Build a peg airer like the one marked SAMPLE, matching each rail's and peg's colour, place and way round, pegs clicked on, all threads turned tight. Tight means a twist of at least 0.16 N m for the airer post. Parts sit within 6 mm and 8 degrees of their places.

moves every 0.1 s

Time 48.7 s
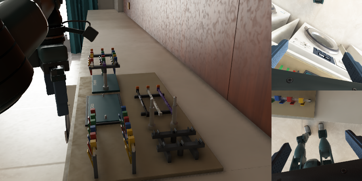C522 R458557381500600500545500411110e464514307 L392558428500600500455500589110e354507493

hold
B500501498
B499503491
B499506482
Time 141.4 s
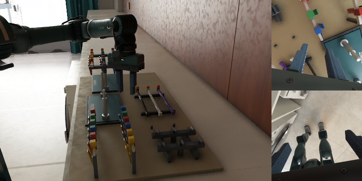C522 R410557333501600500442500419110e348514293 L494584455500600499409500542036e446540513

L525505484500455500500
L525505484500455500500
L525505484500454500500
L524505485500454500500
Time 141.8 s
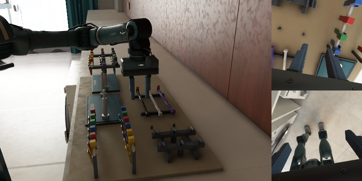C522 R410557333501600500442500419110e348514293 L505586448500600500403500475036e454546504

L524505485500455500500
L525505485501455500500
L525506484501454500500
L524506484500454500500
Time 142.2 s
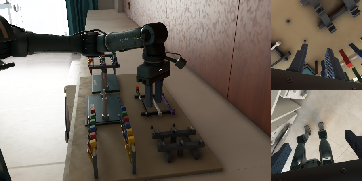C522 R410557333501600500442500419110e348514293 L515589441500600501441501419036e461550492

L524506485500455500500
L524506485501455500500
L524509484501457500500
L521517486500467500500
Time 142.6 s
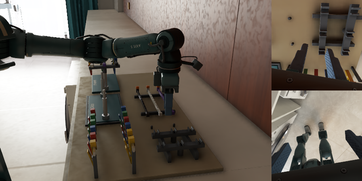C522 R410557333501600500442500419110e348514293 L526592434500600502501502400036e466551479

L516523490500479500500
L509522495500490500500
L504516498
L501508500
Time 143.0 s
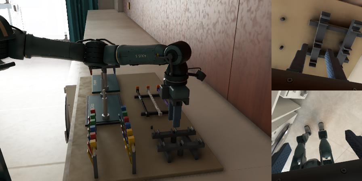C522 R410557333501600500442500419110e348514293 L529601432499600502515502401036e467554472

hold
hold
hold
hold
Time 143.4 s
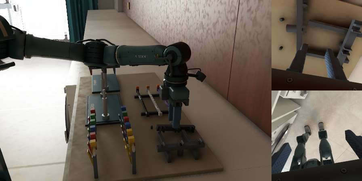C522 R410557333500600500442500419110e348514293 L529601432499600502514502401036e467554472

hold
hold
L500500503500510503500
L501500507500521507500
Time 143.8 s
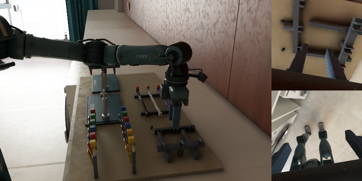C522 R410557333501600500442500419110e348514293 L529601433496600502504502400036e467554472

L501500510500530510500
L501500512501536512500
L501499513504539512500
L501499514506540511500
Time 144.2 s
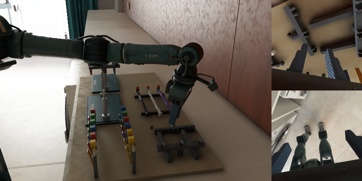C522 R410557333500600500442500419110e348514293 L529600439481597512453502412036e470549461

L502500515507540510500
L504501516509539510500
L505501517511539508500
L506502516512539506500
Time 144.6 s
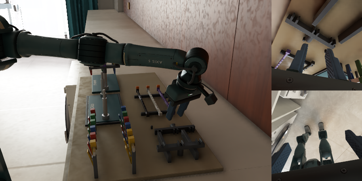C522 R410557333501600500442500419110e348514293 L531600445482591537412501453036e469544445

L506511516511534505500
L506518513509527503500
L504517507505515502500
L501512502
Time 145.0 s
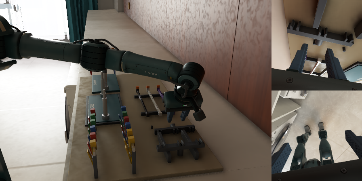C522 R410557333501600500442500419110e348514293 L533607450491586551401500484036e469550451

L500507500
L500502500500500499500
hold
L500500500
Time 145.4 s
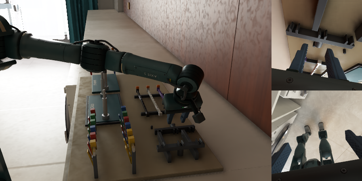C522 R410557333501600500442500419110e348514293 L533608450492586551401501484036e469550452

hold
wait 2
L500502501
L500504502
L500505503500500501500
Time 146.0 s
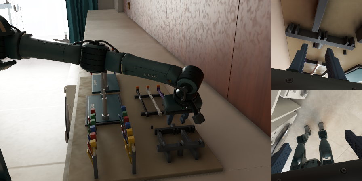C522 R410557333501600500442500419110e348514293 L533609450492586551401500484036e469551452

L500505503
L500505502
L499505503
L499505503
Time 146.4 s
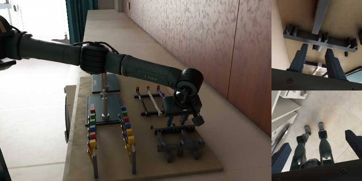C522 R410557333501600500442500419110e348514293 L533611452491585551401500484036e469552451

L500505503
L500505503
L500505503
L500505503
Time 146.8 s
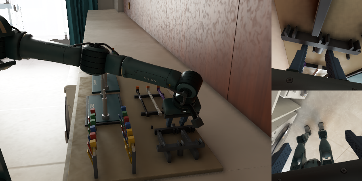C522 R410557333501600500442500419110e348514293 L533613453491586551401500484036e469553452

L500505503
L499505503
L499504503
L500502502
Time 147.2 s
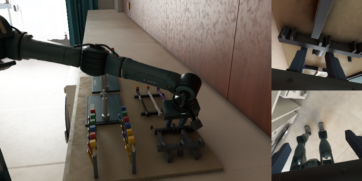C522 R410557333500600500442500419110e348514293 L533615454491586551401500484036e469554453

hold
hold
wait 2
L500500500500500500464
hold
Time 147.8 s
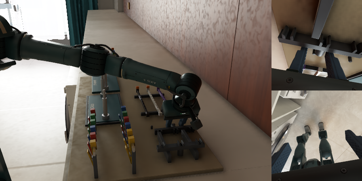C522 R410557333500600500442500419110e348514293 L533615454491586551401500484032e469554453

hold
hold
hold
hold
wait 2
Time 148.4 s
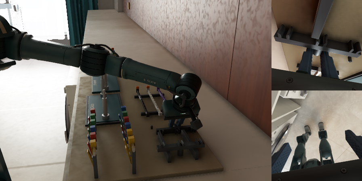C522 R410557333501600500442500419110e348514293 L533615454491586551401500484017e469554453

L500489500
L499476500
L494466502497500500500
L487464504494500499500
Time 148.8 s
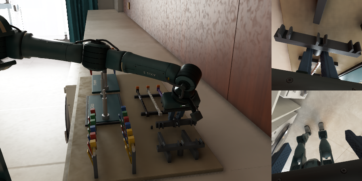C522 R410557333500600500442500419110e348514293 L532606454492586550401500484017e469550460

L482471506489500498500
L479481506484500498500
L477487505482500498500
L477488504482500498500
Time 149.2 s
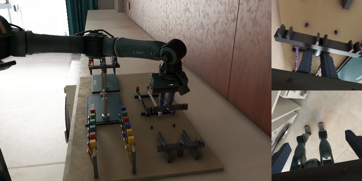C522 R410557333500600500442500419110e348514293 L523597457496595531401500485017e465548484

L477489504482500498500
L477489505481500498500
L477488505481500498500
L478488504482500498500
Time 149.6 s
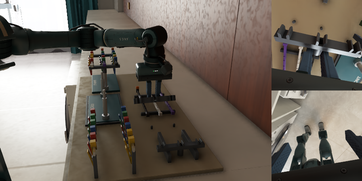C522 R410557333500600500442500419110e348514293 L514592458499600508401500485017e455545502

L478489504482500497500
L478490504481500497500
L477490504481500498500
L478491504482500498500
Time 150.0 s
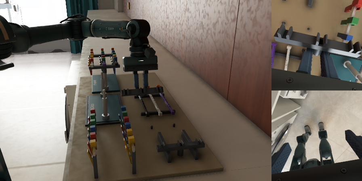C522 R410557333500600500442500419110e348514293 L503587460503597478401500485017e441537517

L478491505482500498500
L478491505482500497500
L478491505482500497500
L478490505482501498500
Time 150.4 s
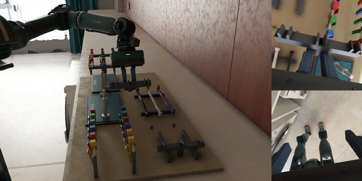C522 R410557333500600500442500419110e348514293 L493584462507588453401500485017e425528527

L478489506482501498500
L478490506482500497500
L477490506482500497500e466505510
L477490506482500498500
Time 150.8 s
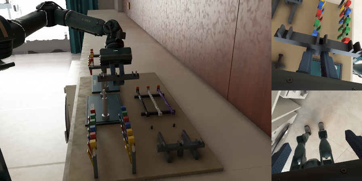C522 R410557333500600500442500419110e348514293 L484579465510572431401500485017e410527532

L477491506482501498500
L478494506483501498500
L481504506488500498500
L485514505493500499500
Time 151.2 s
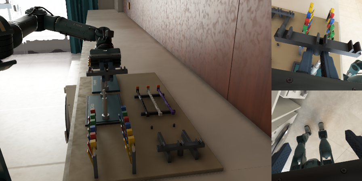C522 R410557333501600500442500419110e348514293 L474577467512553416401499486017e398532534

L491517503
L497514501
hold
L500502500
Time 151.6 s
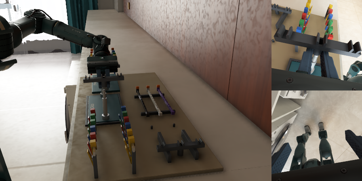C522 R410557333500600500442500419110e348514293 L472583468512551415401499486017e396533534

hold
hold
L500501500
L499504500
L499505499
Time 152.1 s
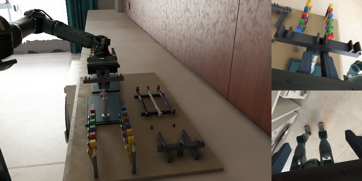C522 R410557333500600500442500419110e348514293 L472584468512551415401499486017e396533534

L499505499500501500500
L499505499
L500506500
L500506500
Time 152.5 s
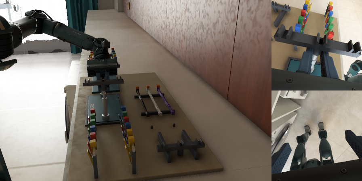C522 R410557333500600500442500419110e348514293 L471586468511551415401499487017e397534534

L500506500
L500506500
L500506500
L500505500
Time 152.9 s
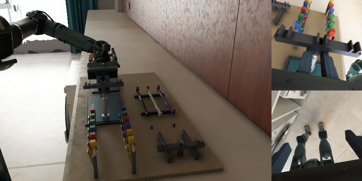C522 R410557333500600500442500419110e348514293 L471589468511551415401499487017e398535534

L500505500
L500506500
L500506500
L500506500
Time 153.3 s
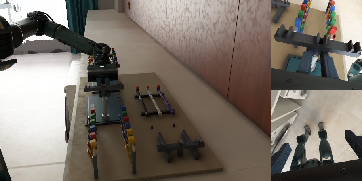C522 R410557333500600500442500419110e348514293 L471591467511551415401499487017e399535534

L500506500
L500506500
L501505500
L501504500
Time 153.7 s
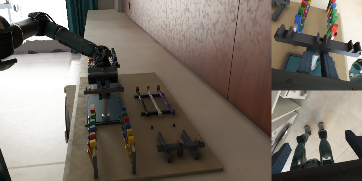C522 R410557333501600500442500419110e348514293 L471594468511551415401499487017e399536534

hold
hold
L501500500500500500500
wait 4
L500500500
hold
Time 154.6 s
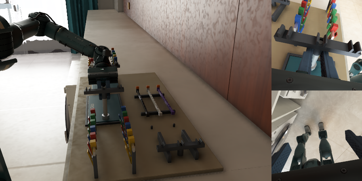C522 R410557333501600500442500419110e348514293 L471594468511551414401499487017e399536534

hold
hold
L500500500500500500520
hold
hold
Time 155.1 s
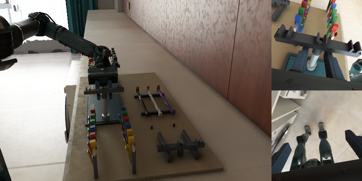C522 R410557333500600500442500419110e348514293 L471594468511551414401499487035e399536534

hold
L500499502
L499496509501500500500
L498493515
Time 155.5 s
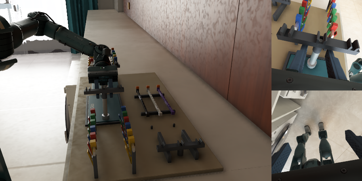C522 R410557333500600500442500419110e348514293 L471592470511551415401499487037e399536534

L498492515
L498494511
L499497506
hold
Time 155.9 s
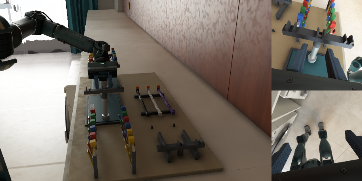C522 R410557333500600500442500419110e348514293 L470590474511552415401499487037e396535534

L500500500
hold
L500497499
L501486499
L503474497501499500500
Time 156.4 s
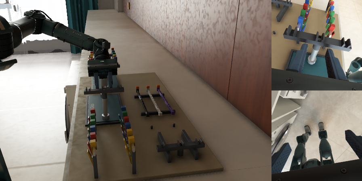C522 R410557333500600500442500419110e348514293 L471586474511552415401499487037e396534534

L508467492502496500500
L516470485505491502500
L528483476511482504500
L536496470515476505500
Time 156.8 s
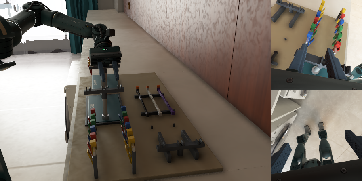C522 R410557333501600500442500419110e348514293 L480576466524563426405498468037e397526533

L534503471514477505500e534466488
L529506475512479506500e536474487
L526507477511480506500e538480485
L526508477510480507500e543485482
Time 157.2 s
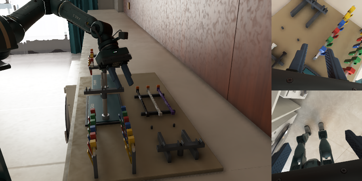C522 R410557333501600500442500419110e348514293 L492579455538577449420500441037e413513528

L525508476509481508500e545495481
L524508478508482508500e545516485
L521507481506483507500e540534490
L518505484505485506500e536545491
